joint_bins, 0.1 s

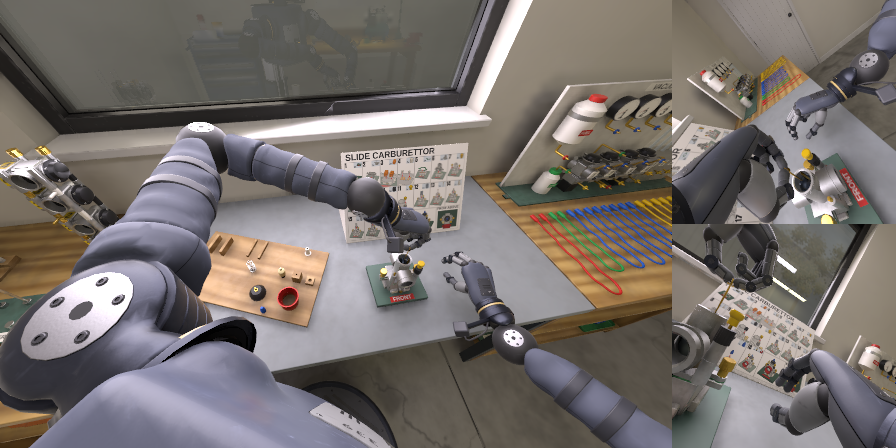R joints 47 44 -86 99 -60 -25 129, 566 -48 73, 50 51 -70, 63 34 70, 23, tips 15 28 124, 24 66 125, 6 66 126, -10 40 66, -21 39 60. L joints 89 47 -101 121 53 -44 45, 491 64 172, 8 -9 -99, -71 69 -12, 0, tips 17 -38 106, 19 -52 108, 7 -44 69, -10 -41 61, -22 -40 55. Torso joints 720. Base. Head 32 48. Camera 116 42 629, 56 36 -74, 54 -84 0

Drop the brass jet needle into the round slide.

128 128 128 128 128 128 128 61 128 128 128 128 128 128 128 128 128 128 128 128 128 128 128 128 127 127 126 132 128 126 0 128 128 128 128 128 128 128 128 128 128 128 128 128 128 128 128 128 128 128 128 128
